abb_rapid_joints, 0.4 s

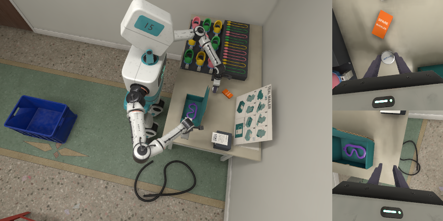R joints 105 70 -113 124 92 -69 52, 379 -259 922, 6 17 -98, 0 -99 -17, 40. L joints 81 36 -100 83 79 -69 49, 547 206 826, 13 0 -99, -2 -100 0, 51. Torso joints 385. Base. Camera 313 -688 2159, -8 41 -91, 97 24 2
T_ROB_R: MoveAbsJ [104.5,70.0,-113.4,124.0,92.2,-69.4,52.1], vmax, fine, tool0;
T_ROB_R: g_MoveTo 40.1;
T_ROB_L: MoveAbsJ [81.2,36.2,-100.0,83.2,78.8,-69.3,48.9], vmax, fine, tool0;
T_ROB_L: g_MoveTo 50.9;
Set_torso [385.2];
Set_base [0.0,0.0,0.0];

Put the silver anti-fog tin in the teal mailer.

T_ROB_R: MoveAbsJ [104.8,70.0,-113.2,124.1,92.4,-69.7,52.2], vmax, fine, tool0;
T_ROB_L: MoveAbsJ [90.1,45.8,-98.7,96.8,83.4,-76.9,50.8], vmax, fine, tool0;
T_ROB_L: g_MoveTo 48.1;
Set_torso [383.4];
Set_base [-0.1,0.0,0.0];
